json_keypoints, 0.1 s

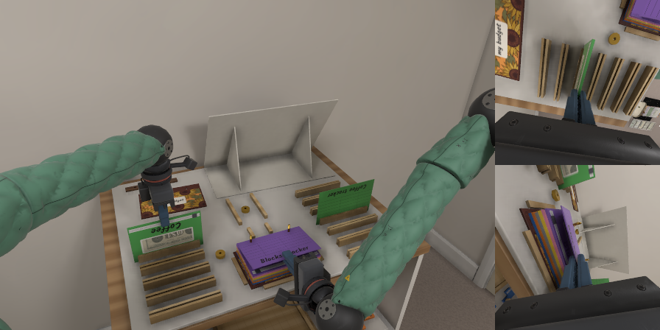R 707 4 64, 98 1 -17, 17 0 98, 4. L 883 257 121, 0 0 -100, -100 -1 0, 3. Base. Camera 151 321 702, 80 -31 -52, -37 -93 -1
{"right": {"points": [588.5, 3.5, 84.9, 704.6, 4.1, 52.3, 708.7, 4.2, 75.7]}, "left": {"points": [882.6, 256.8, 240.5, 871.4, 256.4, 120.5, 894.6, 256.7, 120.5]}, "base": [0.0, 0.0, 0.000]}

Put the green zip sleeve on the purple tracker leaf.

{"right": {"points": [588.4, 3.3, 84.8, 703.4, 3.9, 46.2, 709.7, 4.1, 81.9]}, "left": {"points": [882.4, 256.1, 240.4, 872.8, 255.7, 120.3, 892.8, 255.9, 120.4]}, "base": [0.0, -0.1, 0.000]}
